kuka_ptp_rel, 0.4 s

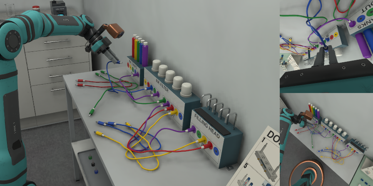R joints -53 3 101 -47 79 99, 568 408 182, 59 -42 -69, 57 82 -1, 13. Camera 240 -906 710, 29 84 -46, 95 -32 2

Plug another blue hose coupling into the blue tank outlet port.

PTP_REL {A1 -0.01, A2 0.48, A3 2.62, A4 -1.82, A5 -13.40, A6 -8.26}
GRIP(0.2)
